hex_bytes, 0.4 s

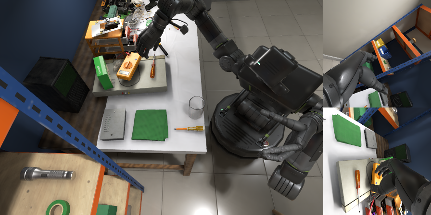R -92 581 641, -16 94 29, -71 9 -70, 38, tips 15 20 124, 21 73 125, 4 73 125, -12 74 122, -27 76 109. L 252 482 195, -98 -5 22, 22 -8 97, 96, tips 15 12 123, 21 -106 124, 4 -106 125, -13 -107 122, -28 -104 102. Camera 1530, -6 86 51, 100 7 0

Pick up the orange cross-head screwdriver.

7A776A930A3069E3569AB800800800800800800800800800800800800800800800800800800800800800000800800800800800800800800800800800800800800800
